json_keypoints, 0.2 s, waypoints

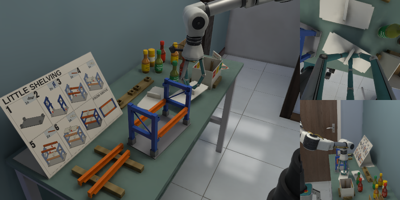R 480 -303 62, 0 0 -100, -20 -98 0, 6, tips 0 -13 199, 5 5 198, -6 5 198. Base. Camera 126 614 636, 43 -72 -55, -86 -51 0
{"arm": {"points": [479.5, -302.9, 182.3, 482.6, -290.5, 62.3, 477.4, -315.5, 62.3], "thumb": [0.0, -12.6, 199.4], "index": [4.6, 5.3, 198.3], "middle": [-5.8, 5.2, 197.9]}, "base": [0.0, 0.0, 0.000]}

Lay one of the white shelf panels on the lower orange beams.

{"arm": {"points": [479.7, -301.1, 248.9, 481.7, -292.8, 128.8, 477.8, -312.4, 129.0], "thumb": [0.0, 2.7, 194.1], "index": [-4.4, -7.3, 192.4], "middle": [3.3, -6.3, 192.9]}, "base": [0.0, -0.2, 0.000]}
